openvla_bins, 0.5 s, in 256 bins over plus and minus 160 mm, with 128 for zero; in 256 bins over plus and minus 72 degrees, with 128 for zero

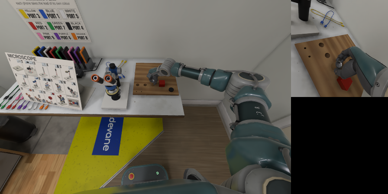R 53 -110 778, 0 58 82, -49 -71 51, 23, tips 15 26 124, 24 65 126, 6 64 125, -9 40 61, -21 40 56. Base. Head -6 55. Camera 619, 0 -58 -82

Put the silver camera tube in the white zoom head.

125 117 111 128 128 128 23 128 127 129 128 128 128 128 129 128 128 128 126 128 129 126 128 128 128 128 128
